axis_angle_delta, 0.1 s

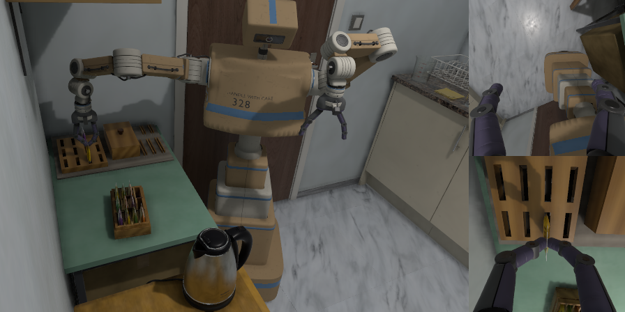R 185 -662 112, 0 0 -100, -43 90 -1, 0, tips 0 -7 145, 0 6 146. L 352 208 339, 0 0 -100, 0 -100 0, 126, tips 0 75 146, 0 -74 147. Base. Camera 1469 -153 937, -84 5 -54, 0 99 10

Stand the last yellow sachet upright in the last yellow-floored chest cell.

right position: 2.2 1.4 2.8; rotation: 0.60 -0.40 -0.70 1.1; thumb: 0.0 2.1 -1.2; index: 0.0 -3.2 -2.1
left position: 0.0 0.0 0.0; rotation: -0.83 0.56 0.00 0.1
base: 0.0 0.0 0.0
